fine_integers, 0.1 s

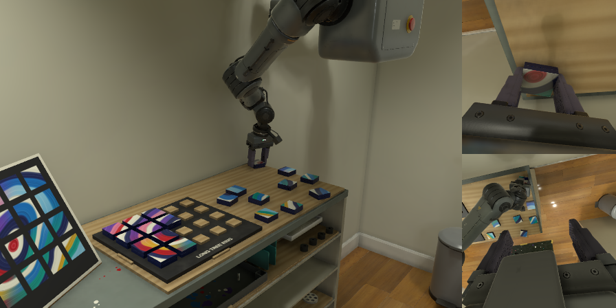R 407 -157 508, 0 0 -100, 0 -100 0, 94. L 442 -79 28, 16 -6 -99, 32 95 0, 49. Base. Camera -545 1195 577, 63 -71 -31, -75 -66 1
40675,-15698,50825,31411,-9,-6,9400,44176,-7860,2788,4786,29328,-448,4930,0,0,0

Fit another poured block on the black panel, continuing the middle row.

40677,-15699,50829,31405,-12,-9,9400,44178,-7863,3395,4784,29317,-451,4011,-1,10,1
